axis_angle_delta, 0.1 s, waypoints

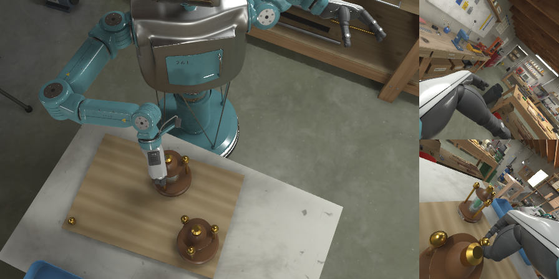R 553 -163 168, 0 0 -100, 100 -4 0, 11, tips 15 28 125, 15 64 125, 6 44 63. L 382 424 499, 96 22 -15, 25 -94 23, 96, tips 15 12 123, 21 -106 124, 4 -106 125. Camera 1025 -99 1437, -41 7 -91, 16 99 0

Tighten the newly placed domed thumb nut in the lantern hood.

right position: 0.0 0.0 0.0; rotation: 0.01 0.03 1.00 16.7; gripper: 1.4; thumb: 0.0 -0.2 0.0; index: 0.0 0.2 0.0; middle: 0.0 0.0 0.0
left position: 0.0 0.0 0.0; rotation: 0.01 0.01 1.00 0.9
